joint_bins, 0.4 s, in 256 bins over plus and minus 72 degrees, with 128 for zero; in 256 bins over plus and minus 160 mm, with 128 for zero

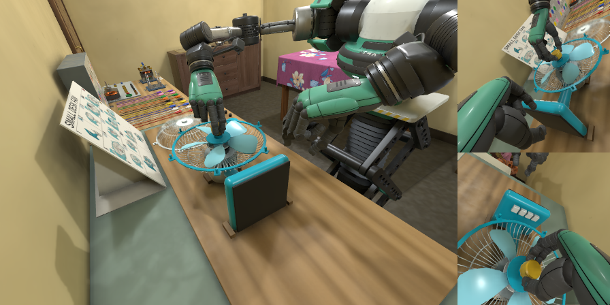R joints 94 36 -83 77 106 -63 -34, 583 -77 996, -1 -1 -100, 33 94 -1, 23, tips 15 27 124, 24 64 125, 7 65 125, -10 43 56, -22 41 51. L joints 93 68 -82 112 97 -43 -7, 521 149 1034, 16 -20 -97, -63 73 -25, 17, tips 15 -24 124, 15 -70 125, 6 -44 74, -10 -40 66, -22 -39 60. Torso joints 257. Base. Camera 773 372 1246, -36 -74 -57, -87 49 -9

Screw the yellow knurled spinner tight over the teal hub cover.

127 128 128 127 128 128 127 22 128 128 128 128 128 128 128 128 128 128 128 128 128 128 128 128 128 128 128 128 128 128 46 128 128 128 128 128 128 128 128 128 128 128 128 128 128 128 128 128 128 128
